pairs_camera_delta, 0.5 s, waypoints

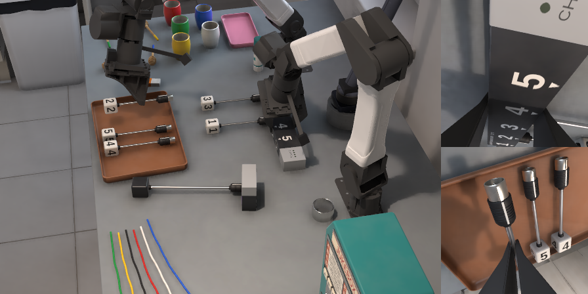R -184 -110 1727, -16 92 35, 21 38 -90, 5. L 145 -46 1719, -3 41 91, -99 11 -8, 50. Camera 1115, -2 -75 -66

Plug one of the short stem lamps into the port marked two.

R: position x=+139 y=-22 z=-2 rotation rx=-0.2 ry=+2.0 rz=+0.5 grip=-5 | L: position x=+0 y=+0 z=+0 grip=-10
